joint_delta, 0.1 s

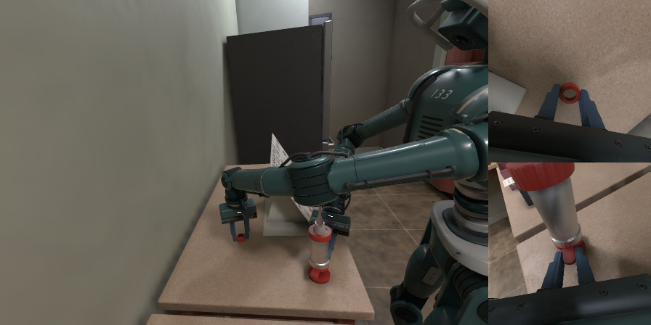R joints 59 20 -105 98 -142 13 19, 342 142 44, 8 85 -52, 100 -10 0, 19. L joints 78 16 -100 48 -90 72 159, 599 156 52, 1 0 -100, 81 58 1, 32. Torso joints 504. Base. Camera 276 705 555, 43 -83 -36, -90 -42 -10

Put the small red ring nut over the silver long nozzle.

R498500501499498499499481 L550581479673507517542494 B500500500
